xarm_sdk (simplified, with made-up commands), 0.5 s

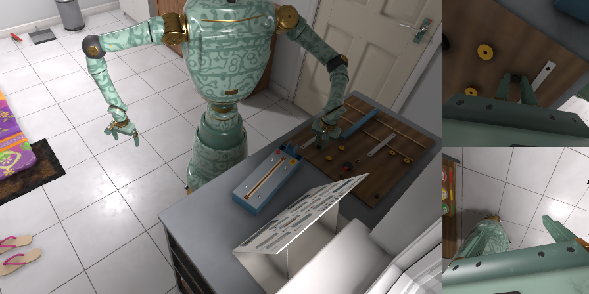R 103 -523 682, 0 0 -100, -56 -83 0, 110. L 460 329 826, 0 0 -100, -74 -67 0, 22. Base. Camera 1238 -353 1798, -65 19 -73, 24 97 3
right.set_servo_cartesian([102.6, -523.0, 682.2, -180.0, -0.2, -34.1])
right.set_gripper_position(850)
left.set_servo_cartesian([459.8, 329.3, 826.2, 179.9, 0.1, -48.1])
left.set_gripper_position(169)
base.move(0.0, 0.0, 0.0)

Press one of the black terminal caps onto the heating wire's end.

right.set_servo_cartesian([102.4, -523.2, 682.2, -180.0, -0.2, -34.1])
left.set_servo_cartesian([459.1, 328.9, 823.6, 180.4, 0.0, -48.1])
left.set_gripper_position(0)
